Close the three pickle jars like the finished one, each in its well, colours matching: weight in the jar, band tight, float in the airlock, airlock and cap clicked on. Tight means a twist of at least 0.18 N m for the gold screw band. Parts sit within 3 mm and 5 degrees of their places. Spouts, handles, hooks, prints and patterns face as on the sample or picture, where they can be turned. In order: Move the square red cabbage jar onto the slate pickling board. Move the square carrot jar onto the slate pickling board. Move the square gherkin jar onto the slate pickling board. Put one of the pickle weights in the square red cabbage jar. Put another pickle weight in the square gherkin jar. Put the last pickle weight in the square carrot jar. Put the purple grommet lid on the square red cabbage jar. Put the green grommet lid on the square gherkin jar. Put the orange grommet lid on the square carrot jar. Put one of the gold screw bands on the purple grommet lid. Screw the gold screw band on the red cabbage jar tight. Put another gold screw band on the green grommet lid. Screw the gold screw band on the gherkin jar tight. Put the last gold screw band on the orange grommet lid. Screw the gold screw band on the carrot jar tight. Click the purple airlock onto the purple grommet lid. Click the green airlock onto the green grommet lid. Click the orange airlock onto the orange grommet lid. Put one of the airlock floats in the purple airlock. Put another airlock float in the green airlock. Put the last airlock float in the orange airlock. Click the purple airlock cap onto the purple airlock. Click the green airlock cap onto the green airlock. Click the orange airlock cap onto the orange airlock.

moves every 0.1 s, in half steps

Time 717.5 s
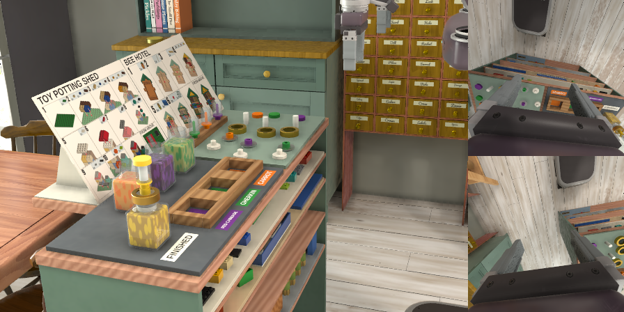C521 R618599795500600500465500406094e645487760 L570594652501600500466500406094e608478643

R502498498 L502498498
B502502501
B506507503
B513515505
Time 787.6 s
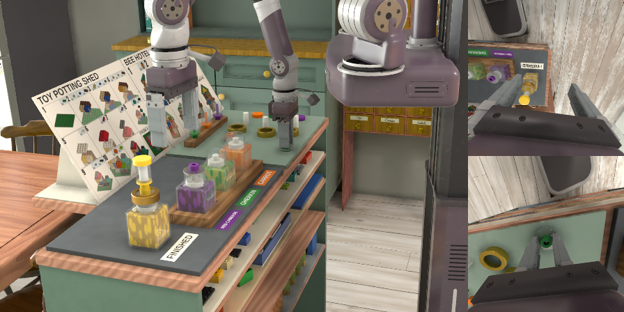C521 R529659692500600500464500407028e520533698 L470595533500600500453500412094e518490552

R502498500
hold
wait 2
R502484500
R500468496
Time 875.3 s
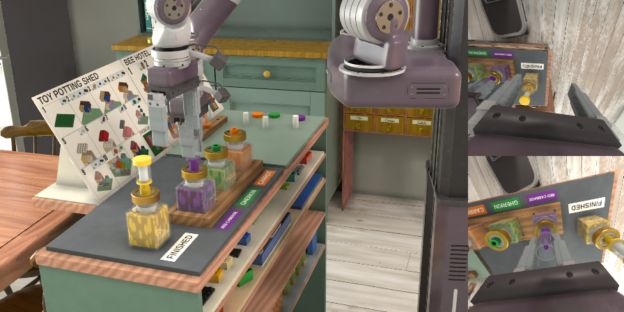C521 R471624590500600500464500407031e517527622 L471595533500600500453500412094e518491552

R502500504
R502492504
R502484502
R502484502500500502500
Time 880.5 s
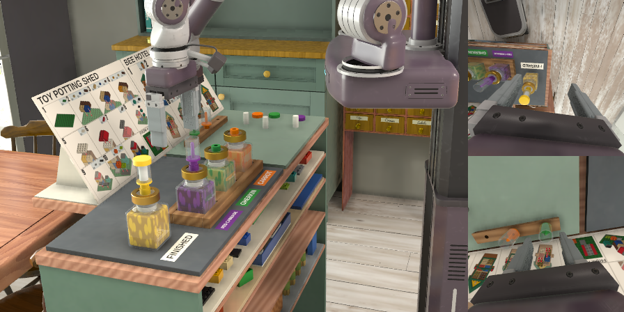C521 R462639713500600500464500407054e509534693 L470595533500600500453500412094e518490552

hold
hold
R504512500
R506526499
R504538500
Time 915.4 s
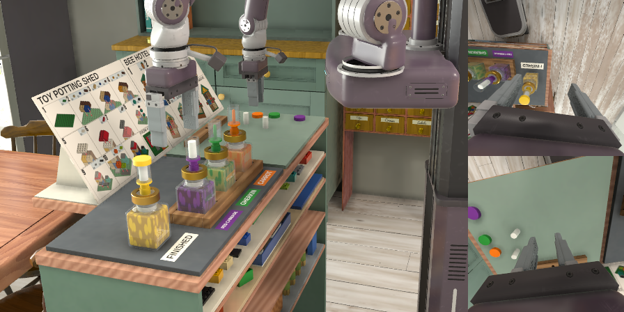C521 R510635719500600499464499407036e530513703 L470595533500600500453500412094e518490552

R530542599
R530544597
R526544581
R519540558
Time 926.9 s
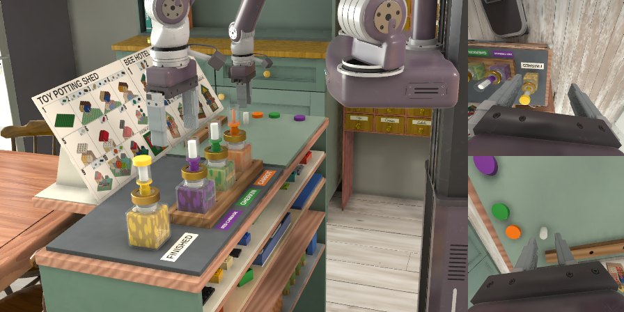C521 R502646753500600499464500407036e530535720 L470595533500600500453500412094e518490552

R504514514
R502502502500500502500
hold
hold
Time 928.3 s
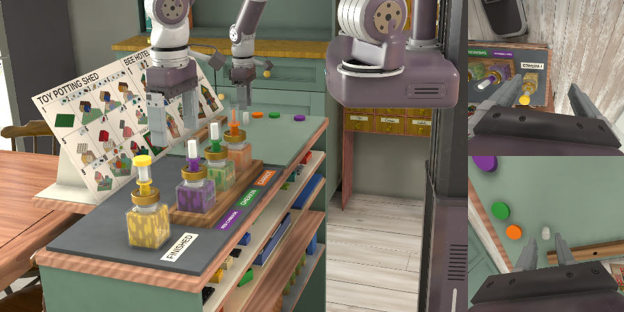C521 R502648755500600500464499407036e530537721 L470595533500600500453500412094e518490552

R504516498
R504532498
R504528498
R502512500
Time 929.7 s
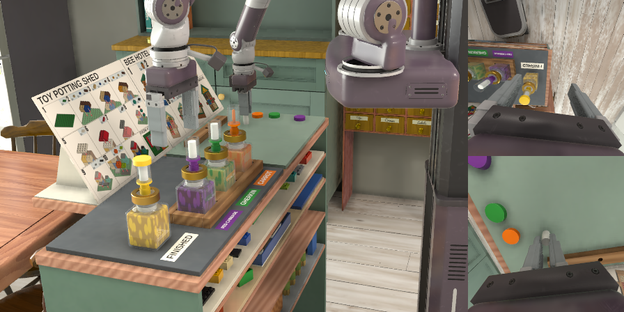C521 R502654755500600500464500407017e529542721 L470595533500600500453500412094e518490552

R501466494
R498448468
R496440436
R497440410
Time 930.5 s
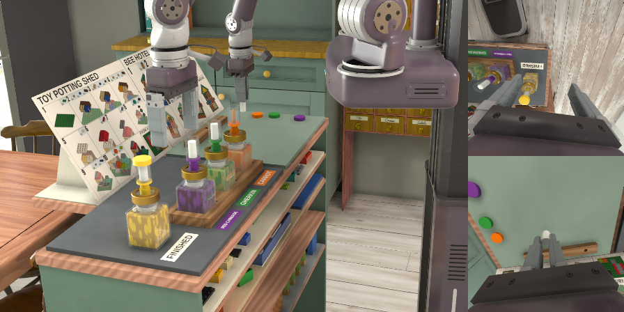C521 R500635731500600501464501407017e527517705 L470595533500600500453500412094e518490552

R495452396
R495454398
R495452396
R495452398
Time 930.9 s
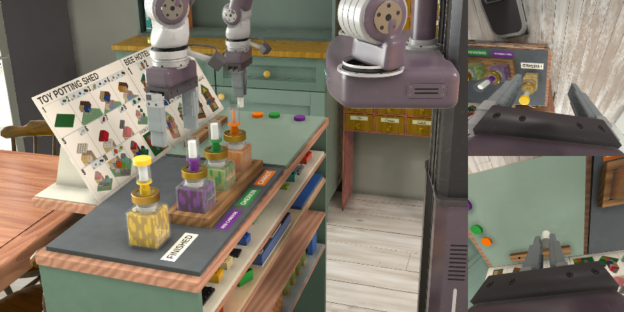C521 R498624707500600501464501407017e527505691 L470595533500600500453500412094e518490552

R495450398
R495450398
R495452398
R493452398
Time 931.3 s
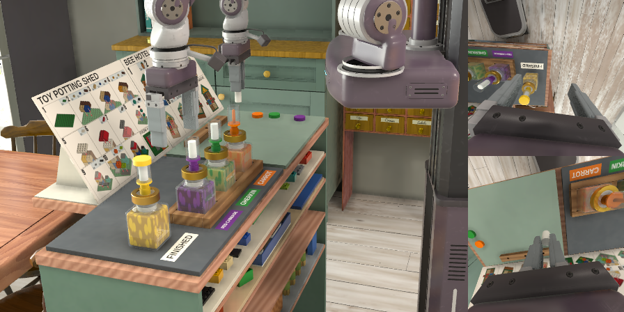C521 R496615686500600501464501407017e529496676 L470595533500600500453500412094e518490552

R493452398
R495452396
R495456396
R495468396
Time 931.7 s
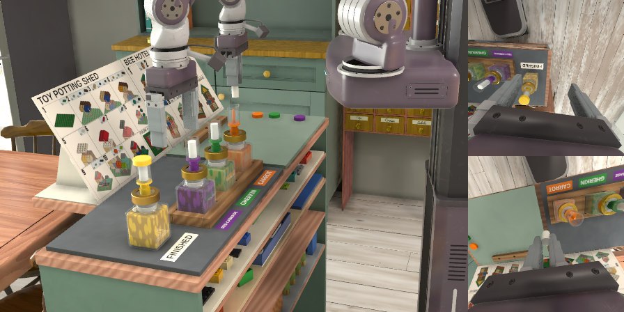C521 R495606667499600501464501407017e534490664 L470595532500600500453500412094e518490552

R496484402
R497506430
R497522460
R500520484
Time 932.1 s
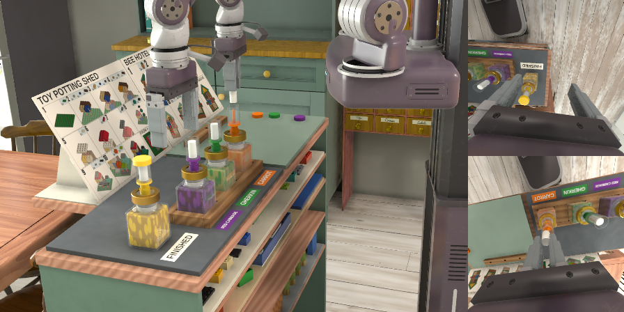C521 R493605649500600500464500407017e533491656 L470596532500600500453500412094e518490552

R501508496500500500500
hold
hold
hold
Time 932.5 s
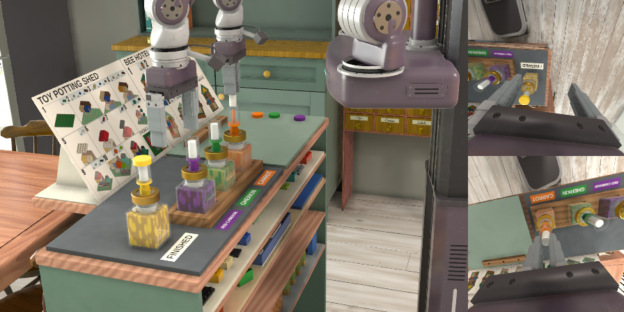C521 R493607648500600500464500407017e532492655 L470595532500600500453500412094e518490552

hold
R502498504
hold
hold
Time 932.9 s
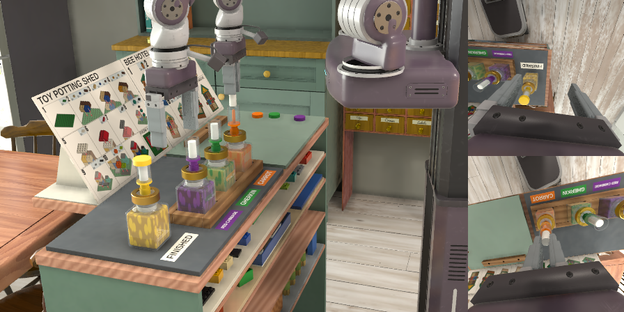C521 R493607649500600500464500407017e532492655 L470596532500600500453500412094e518490552

hold
R502500502
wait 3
R502508504
R502518504
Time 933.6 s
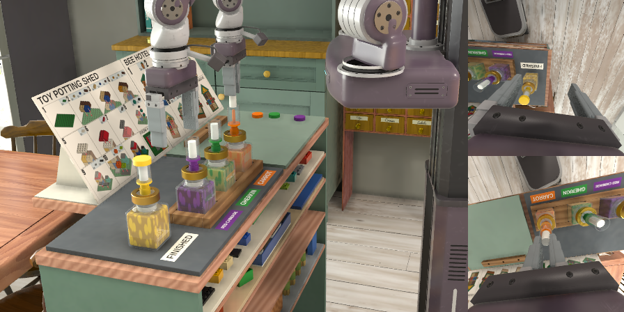C521 R493608649500600500464500407017e532492655 L470595532500600500453500412094e518490552

R502524502
R504524501
R502524502
R502522502
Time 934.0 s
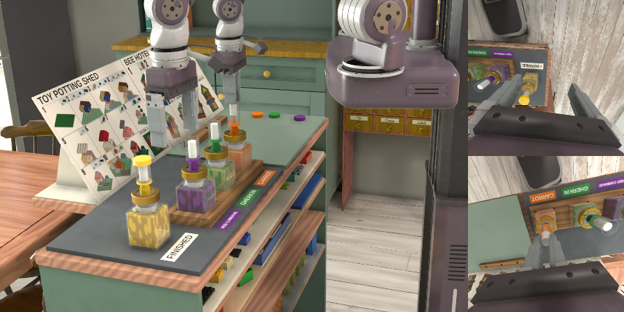C521 R493613649500600500464500407017e529496655 L470596532500600500453500412094e518490552

R502514502
hold
hold
R504498501
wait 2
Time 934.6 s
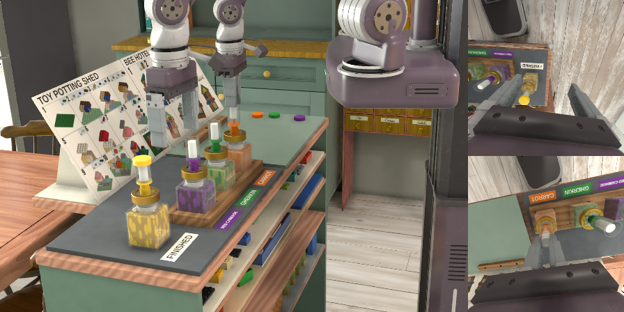C521 R493615649500600500464500407017e528497654 L470595532500600500453500412094e518490552

R502498502500500500514
hold
hold
hold
R502492502
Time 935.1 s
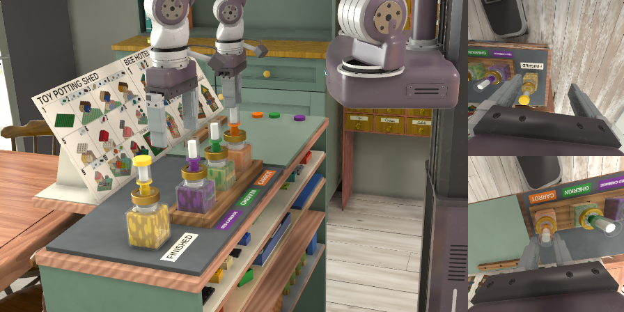C521 R493614649500600500464500407031e528497654 L470596532500600500453500412094e518490552

R502478502
R511470521500500500525
R527476553
R540494582
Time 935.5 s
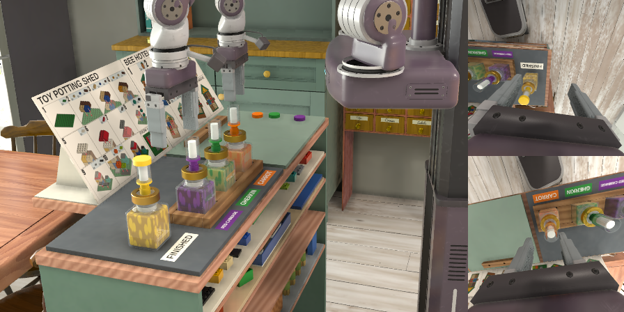C521 R496610653500600500464500407056e531493658 L470596532500600500453500412094e518490552

R546512595
R547526601500500500500
R546534599
R548540599
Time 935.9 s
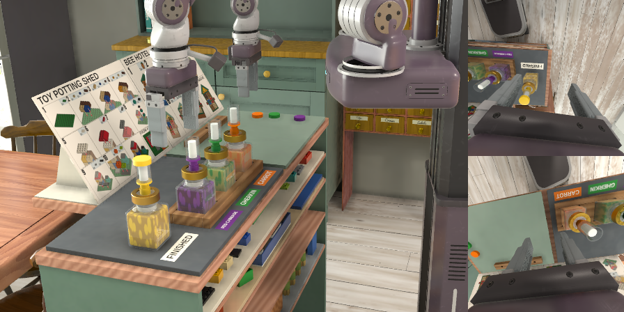C521 R504614671500600499464499407056e533494670 L470595533500600500453500412094e518490552

R546540597
R546538595
R548540599
R548540597
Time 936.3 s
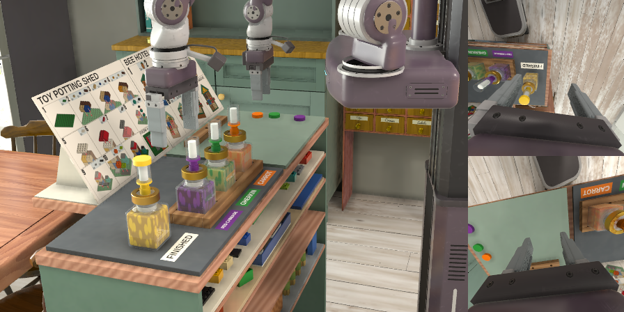C521 R514623693500600499464499407056e533499684 L470595532500600500453500412094e518490552

R548540599
R546538597
R546540597
R546540599
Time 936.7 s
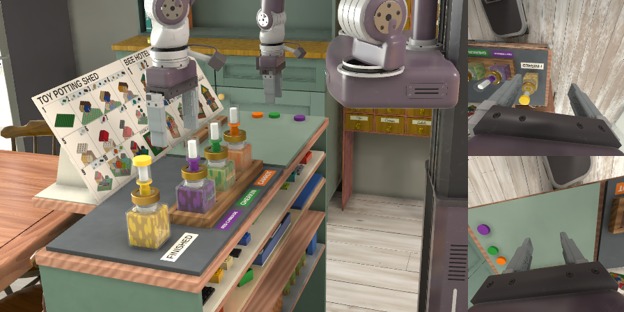C521 R522630710500600499464499407056e536507701 L470595533500600500453500412094e518490552

R546540599500500500500
R546538597
R546540597
R546540595
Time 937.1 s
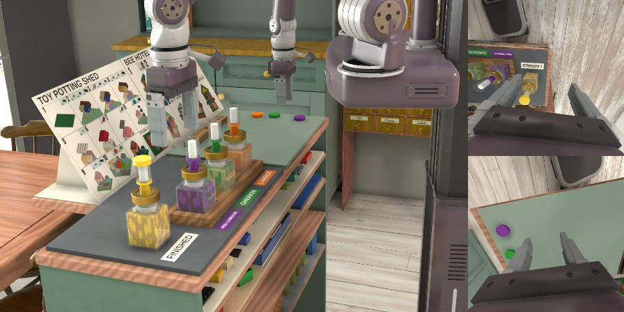C521 R532639733500600499464499407056e544516716 L470595533500600500453500412094e518490552

R546540597
R546538595
R544540591
R538540576
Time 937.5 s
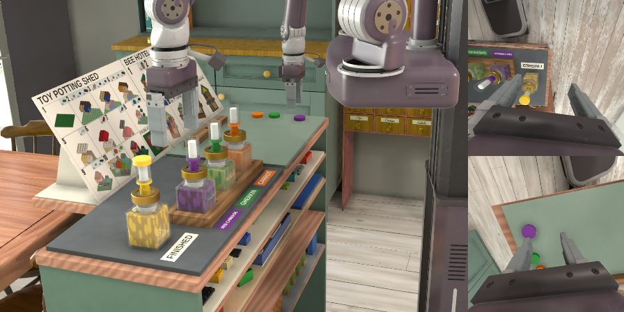C521 R542648752500600499464499407056e552526728 L470595533500600500453500412094e518490552

R527538555
R516528530
R508514513
hold
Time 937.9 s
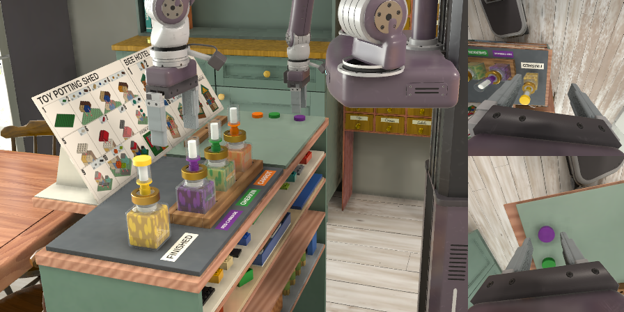C521 R545654760500600499464499407056e555534732 L470595533500600500453500412094e518491552

hold
hold
hold
hold
R501498496
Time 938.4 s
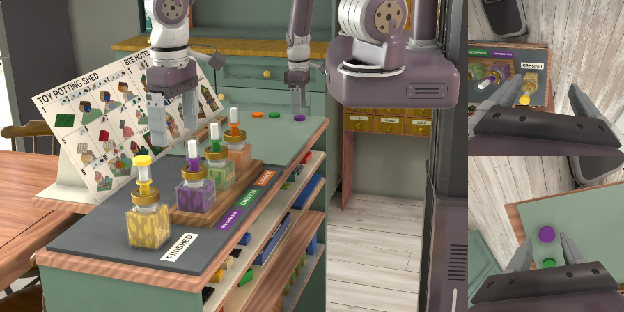C521 R545654760500600500464500407056e555534732 L470595533500600500453500412094e518490552

hold
hold
hold
hold
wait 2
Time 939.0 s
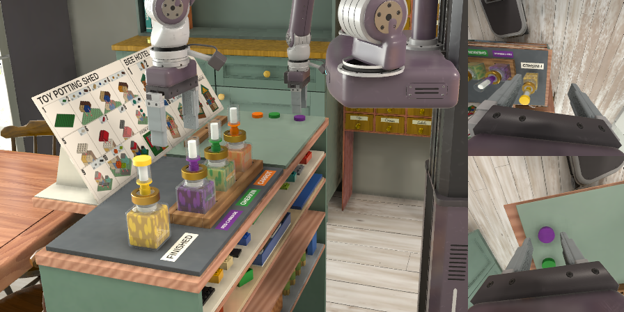C521 R545654760500600500464500407056e555534732 L470595533500600500453500412094e518490552

R502514498
R502530498
R502536498
R502528498
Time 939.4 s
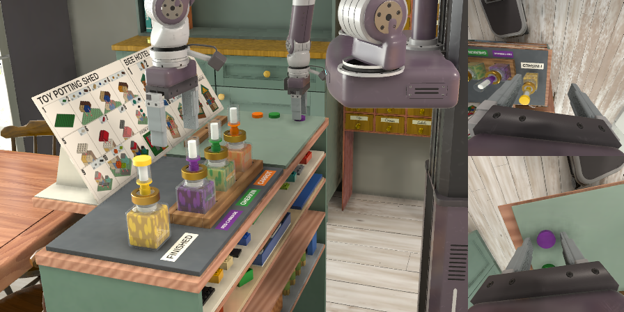C521 R545660760500600499464500407056e554539733 L470595533500600500453500412094e518491552

R502518498
hold
R502500498
R502500498500500500468
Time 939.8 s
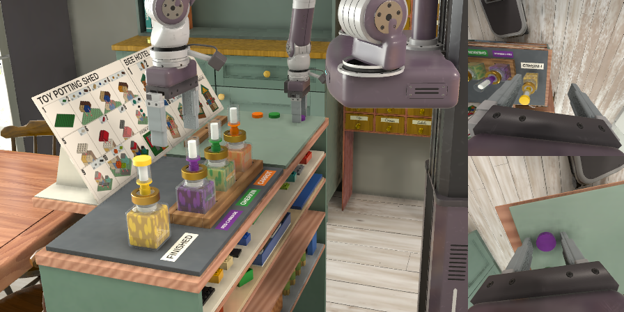C521 R545662760500600500464500407056e554541733 L470595533500600500453500412094e518490552

hold
hold
R502500498
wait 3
R502486498
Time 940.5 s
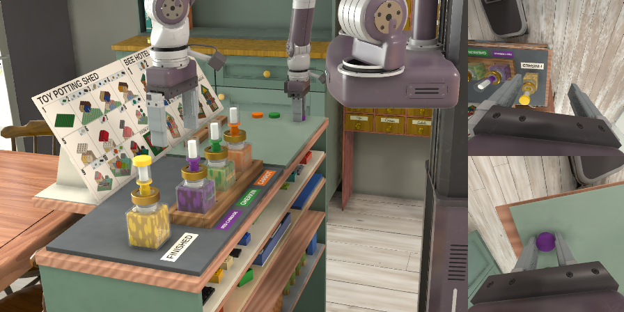C521 R545662759500600500464500407036e554541733 L470595533500600500453500412094e518491552

R499468494
R488450469502494502500
R476440436504488501500
R465442414504484501500
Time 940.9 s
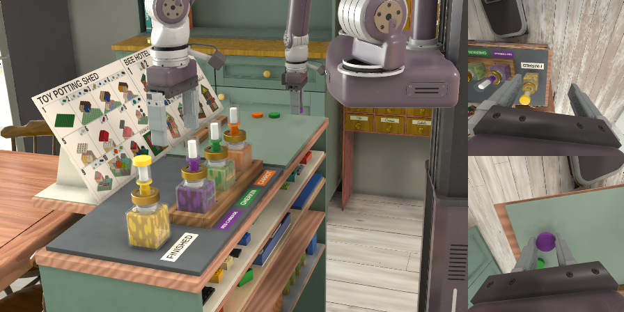C521 R542652751500600502469502405036e552531729 L470595533500600500453500412094e518490552

R460448404502484502500
R459452400500484502500
R460454402500484502500
R459454400500484504500
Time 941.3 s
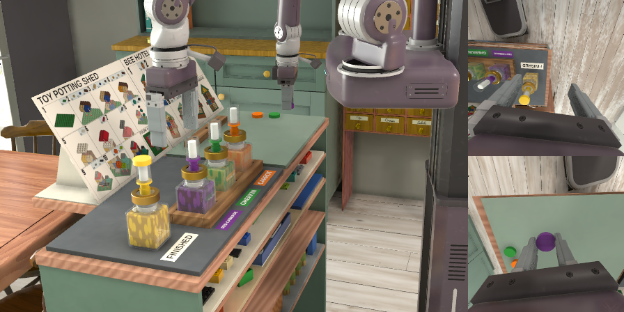C521 R534643734498600504479503402036e544518717 L470595533500600500453500412094e518490552

R459454400500484504500e476454416 Le500498500
R459454400500484504500e488460403 Le498498500
R457454400500484504500e492462402
R457454400500484504500e498464403 Le498498500
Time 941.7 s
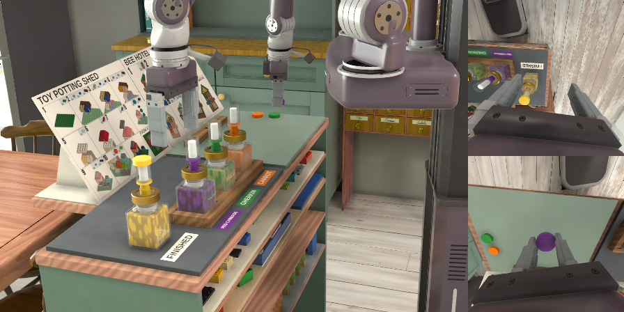C521 R524633711495600505491504400036e540509700 L470595533500600500453500412094e518490552

R456454401500484504500e501464407
R456454401499482504500e503466413
R457454398499482504500
R457456398497484504500
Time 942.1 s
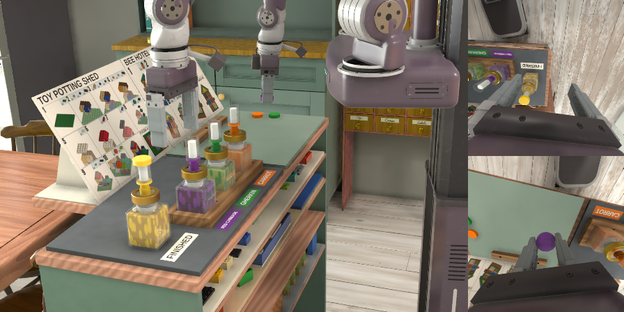C521 R515624691491600505503505400036e540501682 L470595533500600500453500412094e517490552

R455454399497484504500
R455454397497484504500
R457454396497484504500
R457456396495484505500
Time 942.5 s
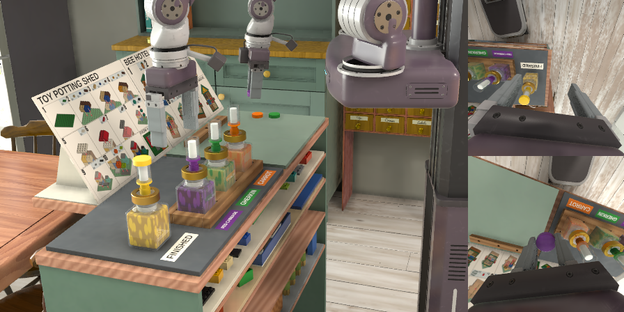C521 R506615670488599503514504401036e542495668 L470595532500600500453500412094e518490552

R457462396495484505500
R455472395495484505500
R454480391494482503500
R454490391494482503500
